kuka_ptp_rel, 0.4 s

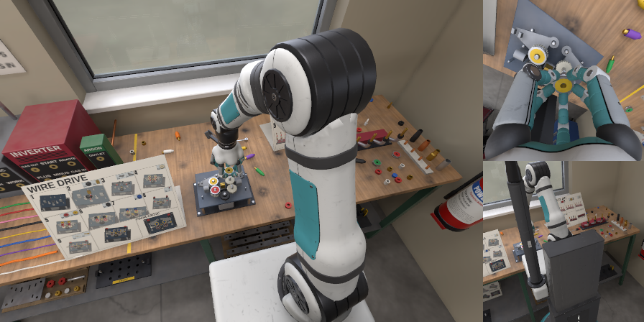R joints -13 20 120 1 39 125, 498 104 1008, 0 1 -100, -38 -93 -1, 30, tips 0 -24 146, 22 -8 146, 14 19 146, -14 18 146, -22 -7 146. Torso joints 763. Base. Camera 15 170 1701, 59 -14 -80, -23 -97 0

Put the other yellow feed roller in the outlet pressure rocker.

PTP_REL {A1 -0.25, A2 0.89, A3 0.06, A4 -0.76, A5 -0.71, A6 0.32}
GRIP(16.0)
SET_index({index_x -0.3, index_y 1.1, index_z -0.2})
SET_middle({middle_x 1.2, middle_y -0.7, middle_z 0.5})
